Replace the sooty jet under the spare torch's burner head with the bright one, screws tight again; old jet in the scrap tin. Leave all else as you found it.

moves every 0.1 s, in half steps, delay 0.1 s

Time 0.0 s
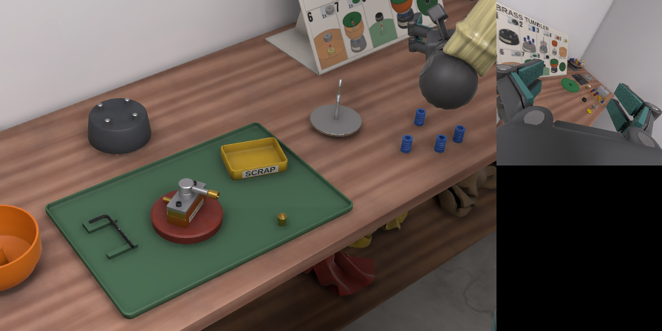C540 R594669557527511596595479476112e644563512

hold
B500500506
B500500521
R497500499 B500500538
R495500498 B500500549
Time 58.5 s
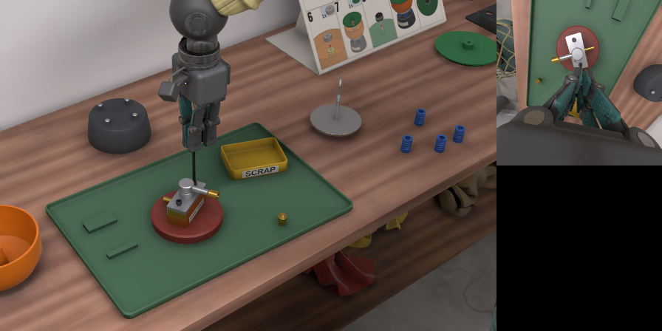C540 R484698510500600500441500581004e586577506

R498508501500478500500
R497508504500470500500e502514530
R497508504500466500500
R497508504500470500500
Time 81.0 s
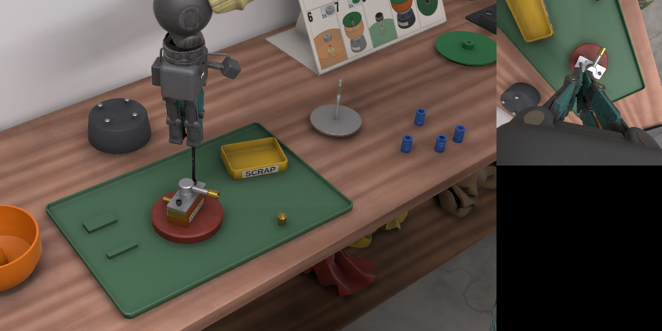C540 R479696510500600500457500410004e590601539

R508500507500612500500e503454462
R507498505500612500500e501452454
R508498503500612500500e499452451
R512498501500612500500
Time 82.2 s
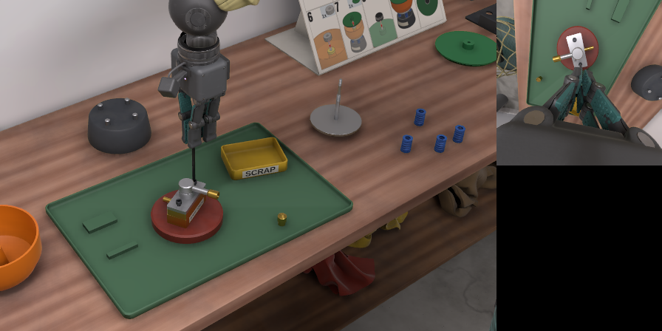C540 R484696510500600500442499581004e587577508

R500510500
R500508500
hold
hold
R496504502500476500500
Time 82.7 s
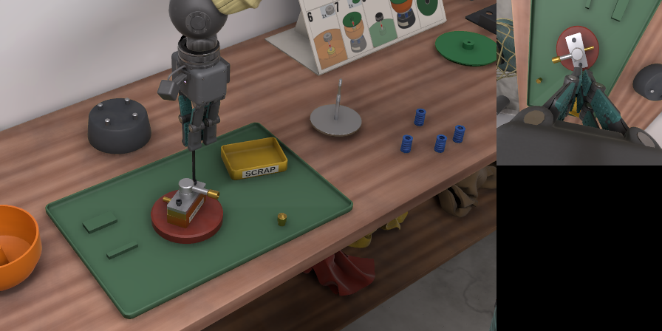C540 R484697510499600500442499582004e587577508

R496504505500448500500
R494504505500420500500e508532559
R491504505500398500500e510544576
R488504504500388500500e506550578
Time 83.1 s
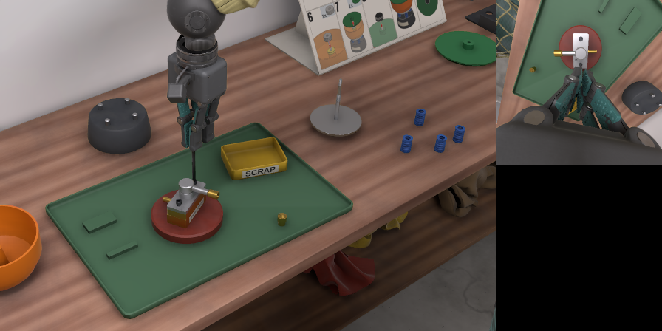C540 R483697511500600501412500548004e588583519

R487504502498386501500e506554573
R488504499498386501500e504554565
R487504497498386501500e502554560
R489504497498388501500e499554555
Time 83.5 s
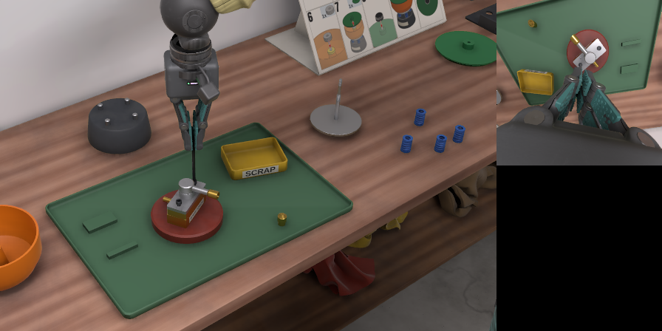C540 R480697511500600501406500466004e589594532

R490504494498386501500e498554548
R494504492500386500500e498552544
R495504489500386500500e498548539
R497504490500386500500e498546535
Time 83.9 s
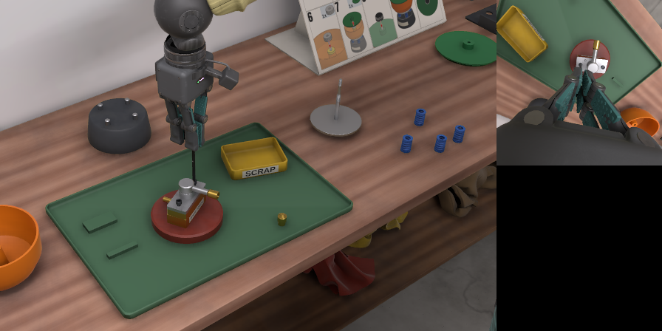C540 R479697509500600500463501407004e589604541

R499504489500386500500e501546533
R502504490498388501500e502544530
R504504491498388501500e504542529
R507504492500388500500e504540529
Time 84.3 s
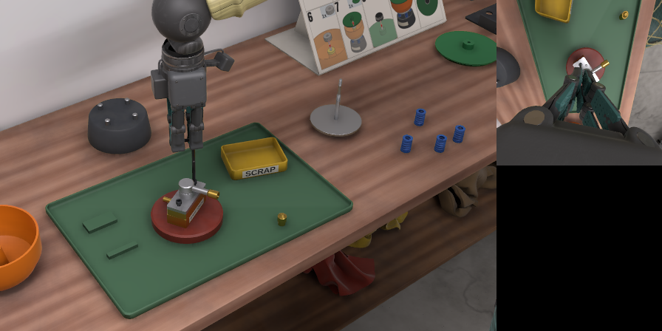C540 R479697507501600500545500411004e589613547

R508504494501388502500e503540528
R509504495500390500500e507538526
R510504497500394500500e506538524
R509504500500410500500e507532521
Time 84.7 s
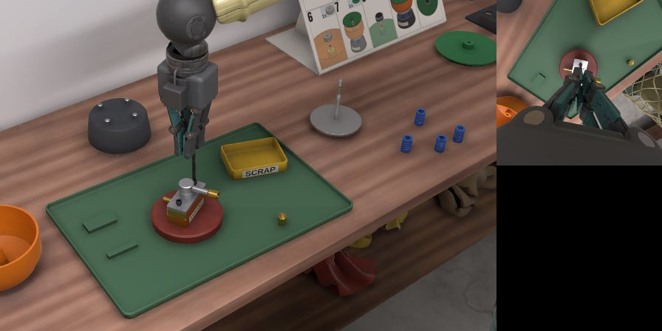C540 R481697506500600501596500472004e590621553

R507504501500430500500e506522515
R504498503500458500500
R501490502500486500500
R498488501500516500500
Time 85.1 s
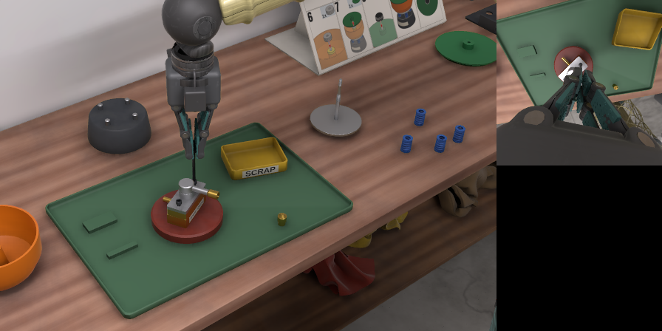C540 R482697506500600500599500515004e591623555

R496492500502542499500e497484490
R493498499500570500500e495480487
R489500501500592500500e495472482
R490500503500604500500e495468478
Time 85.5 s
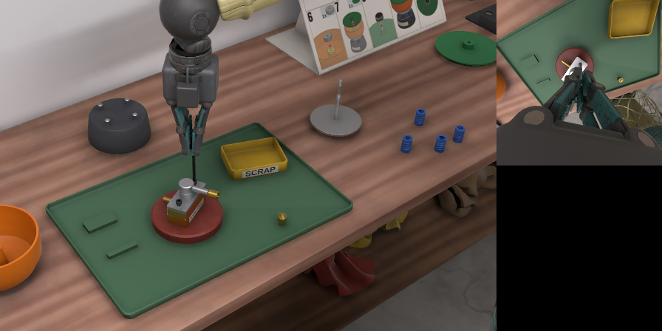C540 R481696506500600500597500475004e590619552

R491498505500606500500e497466477
R492498506501608502500e499462476
R494498510501610502500e499462476
R496500509500612500500e500462473
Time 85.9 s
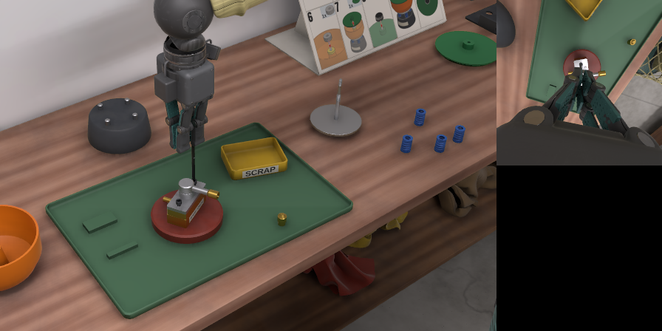C540 R479695507500600500548500412004e589611546

R498500510500612500500e501460470
R501498511500612500500e502456470
R503498510500612500500e503454467
R506500508500612500500e502454465
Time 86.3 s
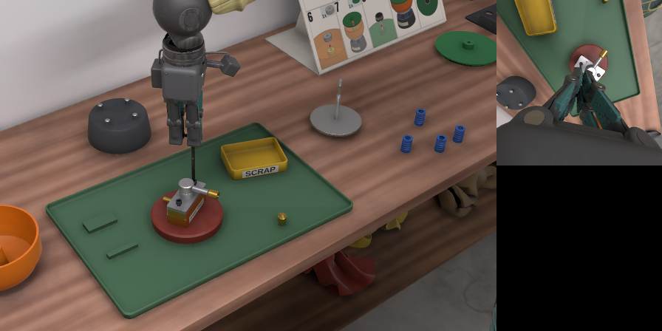C540 R479695510500600500466500406004e590602540

R508500507500612500500e503454462
R508498507500612500500e502452456
R509498504500612500500e501452450
R512498501500612500500e501452445
